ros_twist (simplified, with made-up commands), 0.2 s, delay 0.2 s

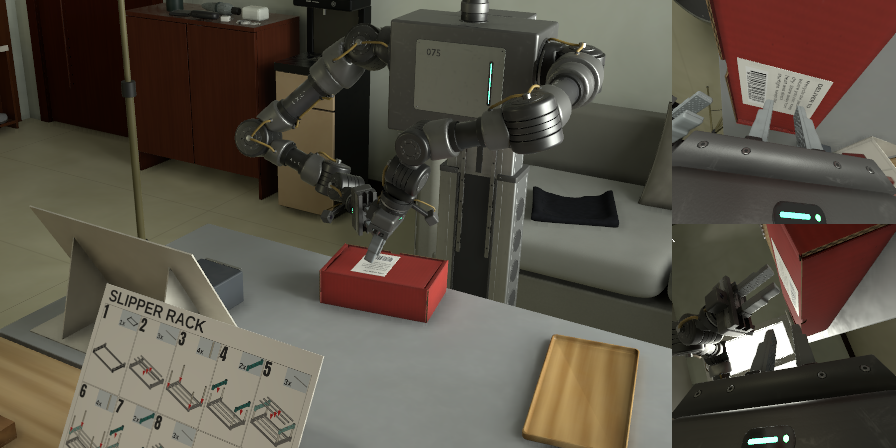R 344 -88 874, 64 76 -14, -16 -5 -99, 23. L 455 -52 868, 1 -35 -94, 100 9 -2, 30. Base. Camera 2063 702 1684, -82 -43 -39, -47 88 1

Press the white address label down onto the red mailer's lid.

right_twist: {linear: {x: 0.000, y: -0.190, z: 0.080}, angular: {x: 0.00, y: 0.00, z: 0.00}}
right_gripper: {position: 0.053}
left_twist: {linear: {x: -0.013, y: -0.003, z: -0.052}, angular: {x: 0.00, y: 0.00, z: 0.00}}
left_gripper: {position: 0.030}
cmd_vel: {linear: {x: 0.000, y: 0.000}, angular: {z: 0.00}}
